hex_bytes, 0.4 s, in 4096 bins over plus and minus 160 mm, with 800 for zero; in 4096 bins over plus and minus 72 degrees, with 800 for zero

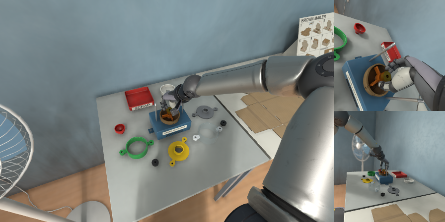R 9 479 439, 1 100 1, -69 0 73, 33, tips 12 16 105, 20 62 106, 5 62 105, -8 34 55. Base. Head -22 48. Camera 581, 0 74 67, 100 0 0

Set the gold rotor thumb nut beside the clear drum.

7F47F3801806809A2896A800800800800800800800800800800800800800800800800800
